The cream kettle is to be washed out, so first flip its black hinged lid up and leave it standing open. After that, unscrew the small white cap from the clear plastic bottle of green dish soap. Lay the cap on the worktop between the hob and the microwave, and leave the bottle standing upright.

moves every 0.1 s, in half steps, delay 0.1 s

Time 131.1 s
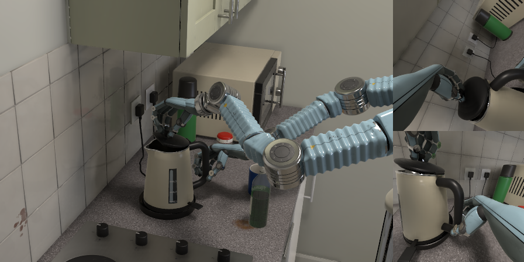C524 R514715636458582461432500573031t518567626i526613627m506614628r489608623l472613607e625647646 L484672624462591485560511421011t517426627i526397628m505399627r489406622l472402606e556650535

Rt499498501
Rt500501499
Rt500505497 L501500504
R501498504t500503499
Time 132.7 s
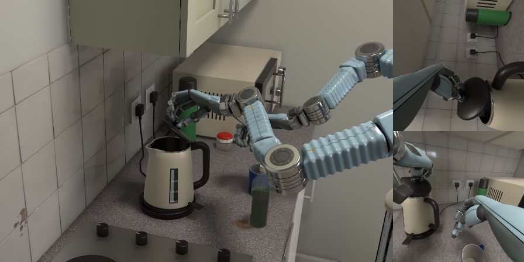C524 R550687640457582462432499574034t516564627i525614627m507615628r489615623l472618606e647625677 L493665627428562469553521418011t517426627i526397628m506399627r489406622l472402606e558655536

R549468493 L533498515488502530500
R535478496 L531502516487500528500
R518488498 L530504517487500528500t503482493m500508498
L527506516488500526500
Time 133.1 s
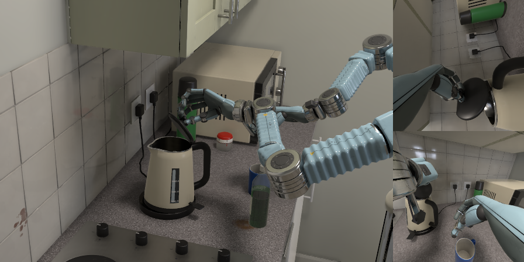C524 R558682639458582462432499573034t516564627i525614627m507615628r489615623l472618606e651622680 L498663629417543465548524416011t517425627i526397628m506399627r489406622l472402606e559658538

L524508513490500521500
R500500500 L519508510493502515500
L514508508495502508500e499500504
L508508505495500504500t503488495i498510497m499505498
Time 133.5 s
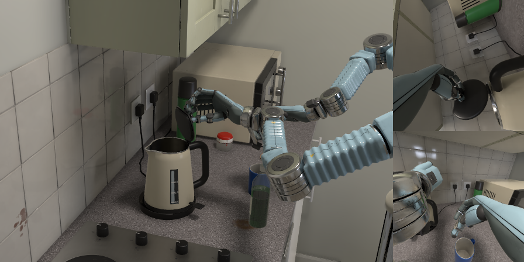C524 R558681638458582461432500573034t516564627i525614627m507615628r489615623l472618606e652621680 L502663631412528463544526414008t517424627i525398628m507400627r489406622l472402606e561662540

Lt501497499i500503500m500501500
Lt500502500i500499500m500498500r500499500l500499500
Lt500505500i500496500m501495500r500496500l500496500
Lt500505502i500494500m500494500r500494500l500494500
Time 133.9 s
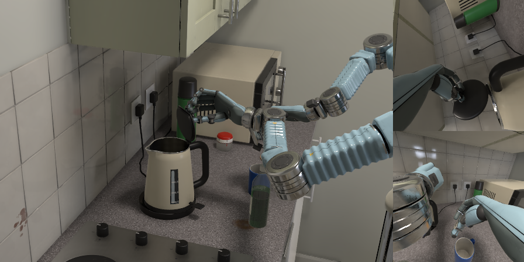C524 R558682638458582461432500573034t516564627i525614627m507615628r489615623l472618606e652621680 L503663631411526462544525414011t517425627i526397628m506399628r489405623l472402606e561661541

Lt500511499i500489500m500490500r500485500l500487501
L500502500t501508497i500493499m500489499r500485500l501487500
Lt501502496i499497499l500490500
Lt500499500m500498500r500496500
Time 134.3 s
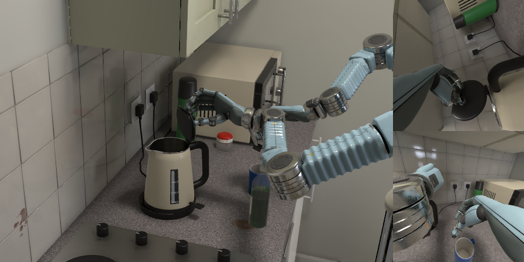C524 R558682639458582461432500573034t516564627i525614627m507615628r489615623l472618606e652621680 L502664632411527462544525414030t517434625i525387627m507387627r489390623l472388607e561661541

Lt499499502i500501500m500502500l500498500
Li500501500
hold
Lt500500499
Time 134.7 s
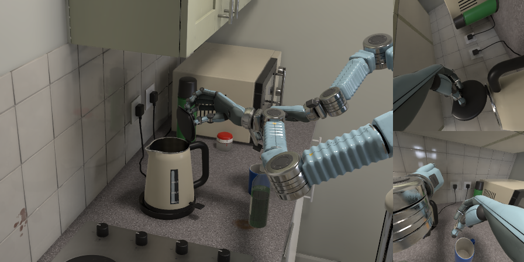C524 R558682638458582461432500573034t516564627i525614627m507615628r489615623l472618606e652621680 L503664631411527462544525414029t516434627i525388627m507388627r489388623l472385606e561661541

hold
hold
L512494504502508499500t500506500i500494500m500494500r500494500l500494500
L525486506501514497500t500518501i500482500m500482500r500484500l500482500
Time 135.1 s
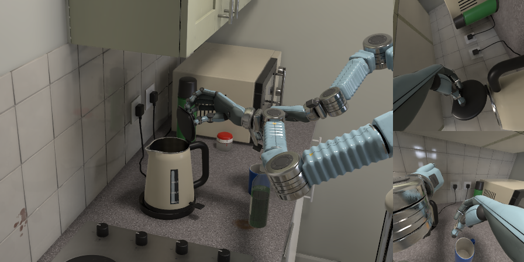C524 R558682638458582461432500573034t516564627i525614627m507615628r489615623l472618606e652621680 L503664632411527463544525414030t516434626i525388627m507388627r489387623l472385606e561661541

L533480498502522495500t500523501i500475500m500475501r500473500l500474500
L537480491504528492500t500523500i500479500m500479500r500480500
L538484482503530490500r500488499
L539488479505532490500l500498499
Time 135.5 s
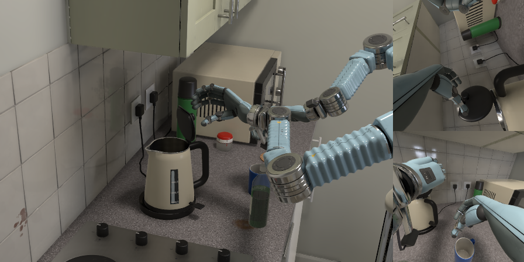C524 R558682639458582461432500573034t516564627i525614627m507615628r489615623l472618606e652621680 L510660632407531480528525408079t516458627i525362628m507362628r489362623l472358607e560658532

L536492476513522484500l500499500
L533498473521510475500
L529502468522504473500
L529506462522504473500e518496451
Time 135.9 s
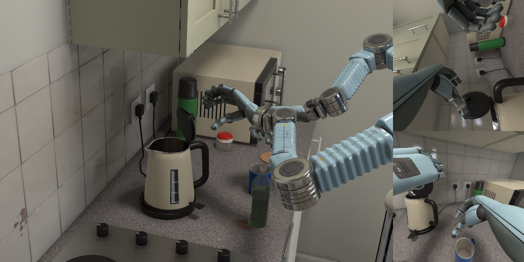C524 R558682639458582461432500573034t516564627i525614627m507615628r489615623l472618606e652621680 L519660626412548499520534408085t516462627i525360628m507360627r489360622l472357606e562655516

L527512456524502472500e522496443
R501498497 L526516450524502472500
R499496492503502497500 L526522444524502472500
R498494484507502491500 L525526440524504472500
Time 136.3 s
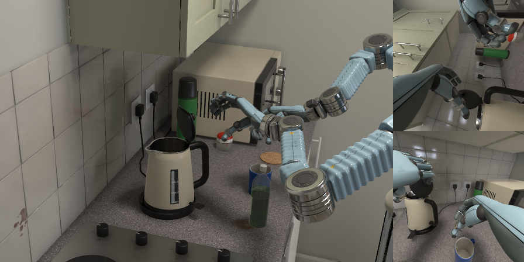C524 R558682638458582461432500573034t516564627i525614627m507615628r489615623l472618606e652621680 L524663618423563509525544414085t516462627i525360628m507360627r489359622l472357606e566654506

R500492477512502485500 L522528439523504475500
R499490473517504481500 L520528439523502475500
R498490471520504478500 L520530444522502473500
R496490465521504477500 L522532449524502472500
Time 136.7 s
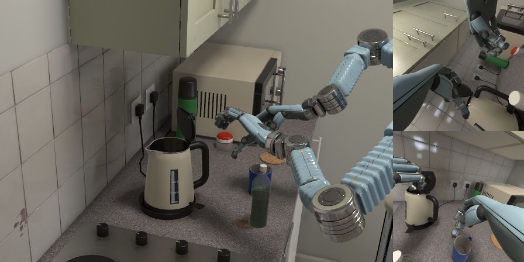C524 R558680634468590471434500575034t516564627i525614627m507615628r489615623l472618606e644616675 L530670605437574524533553422085t516462627i525360628m507360627r489359622l472357606e578654491

R494488449521504475500 L521532454524502472500
R494486430521504475500 L520532456522504473500
R490486414520504478500 L522532460522504473500
R487486407517504481500 L523534464524502472500
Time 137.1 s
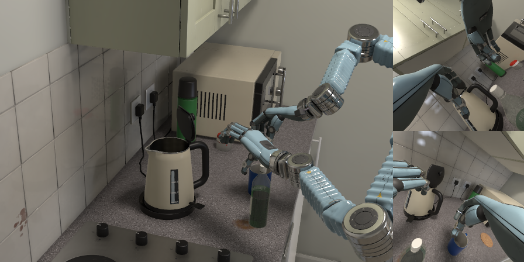C524 R558678622484598486436500577034t516564627i525614627m507615628r489615623l472618606e631610661 L536677596455580539543558431085t516462627i525360628m507360627r489359622l472357606e592659480

R487488413515502482500 L521530471525500474500
R490492425513502484500 L517526477525498474500
R492494443510502488500 L513522484525494474500
R494494460507500491500 L512520487525492476500
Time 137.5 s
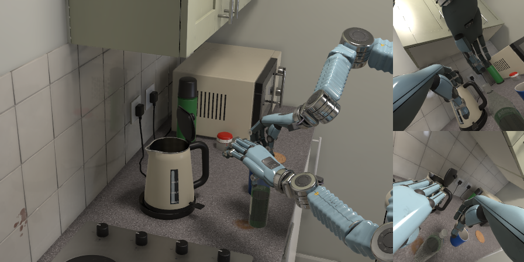C524 R555676604497600498438500579034t516564627i525614627m507615628r489615623l472618606e619607639 L540684590471579554555560442085t516462627i525360628m507360627r489359622l472357606e607667477

R497496480 L513518489525492476500
R501498496500500500500 L514518491525492474500
L512520491525492476500
L512520491525494476500
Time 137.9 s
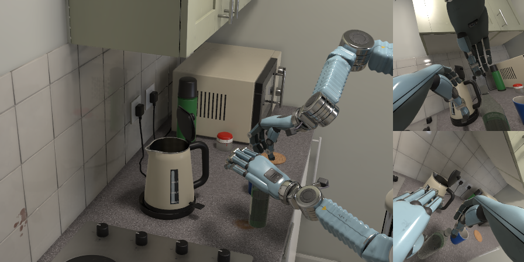C524 R555675601500600500439500579034t516564627i525614627m507615628r489615623l472618606e617607631 L544687588482572567570558458085t516462627i525360628m507360627r489359622l472357606e619676479

R500500500 L512520491525494474500
L512520493525492474500
L515520494525492476500
L515520494523492477500
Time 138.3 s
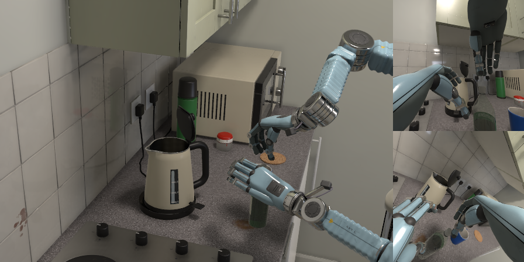C524 R555675600500600500439500579034t516564627i525614627m507615628r489615623l472618606e617607632 L546691587490560580582550472085t516462627i525360628m507360627r489359622l472357606e629682483

L513520495523492477500
L513522495525492474500
L514524497525494474500
L516522498525494476500
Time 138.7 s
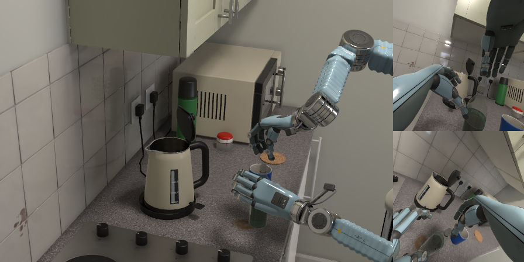C524 R555675600500600500439500579034t516564627i525614627m507615628r489615623l472618606e617607632 L550695586495545589592537486085t516462627i525360628m507360627r489359622l472357606e639686488

L516522498525492476500
L516524498525492476500
L519524499525492476500
L519524499525492474500
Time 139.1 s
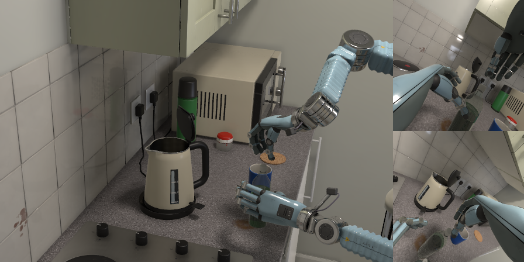C524 R555675601500600500439500579034t516564627i525614627m507615628r489615623l472618606e617607632 L554700586497525597598519498085t516462627i525360628m507360627r489359622l472357606e650689495

L516522498523494477500
L515520499520494480500
L511516500515496484500
L509512501510496488500
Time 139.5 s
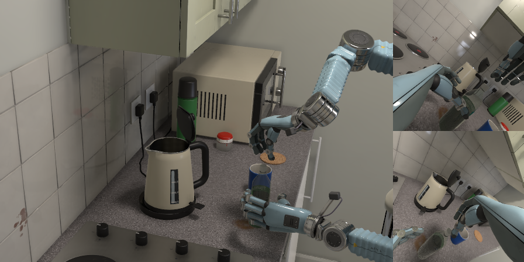C524 R555675601500600500439500579034t516564627i525614627m507615628r489615623l472618606e617607632 L556704586495512599600504504085t516462627i525360628m507360627r489359622l472357606e654690498

hold
L503502501502500499500
hold
hold
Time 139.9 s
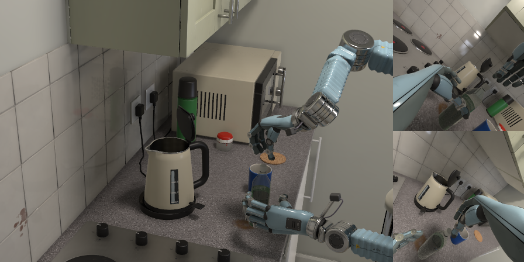C524 R555675601500600500439500579034t516564627i525614627m507615628r489615623l472618606e617607632 L557705586494508600600500506085t516462627i525360628m507360627r489359622l472357606e656690500

L498504518r500501500l500502500
L497508537t500498500i500502500m500501500
L497512550t499500500i499500500m499500500
L498512554497500499500t500497500i500502500m500501500r500505500l500504500
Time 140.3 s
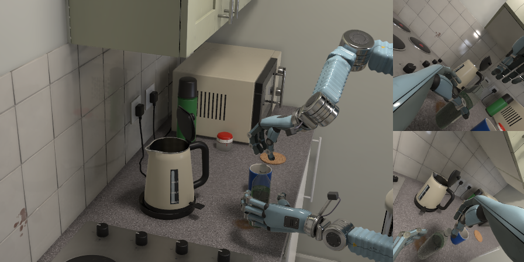C524 R555675601500600500439500579034t516564627i525614627m507615628r489615623l472618606e617607632 L557707593495508600600500505083t516461627i525361628m507360627r489360622l472359607e655693506

L498512548t500496500i500505500m500505500
L497510539
L500506523t500498500i500501500m500501500
Lt500494500i500504500m500502500
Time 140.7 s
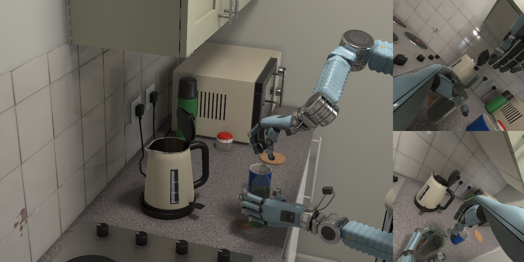C524 R555675601500600500439500579034t516564627i525614627m507615628r489615623l472618606e617607632 L556709601495509599600500505075t516456628i525365627m507365627r489365622l472362607e655696512

Lt500501500i500501500m500501500
Lt500495500i500505500m500505500r500505500l500504500
L500500500t500495500i500505500m500505500
Lt500495500m500505500r500505500l500504499
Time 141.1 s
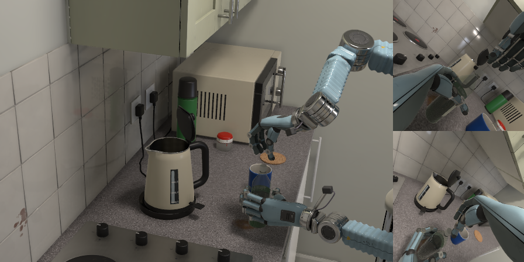C524 R555675601500600500439500579034t516564627i525614627m507615628r489615623l472618606e617607632 L556709601495509599600500505068t516452628i525369627m507367627r489368622l472365607e655697513

Lt500495500i500505500m500505500r500505500l500504499
Lt499500500i500499500m500505500r500505500l500504500
Li501500500m500500501r499500500l500506500
Lt500496500i500503500m500501500r500501500l500504500
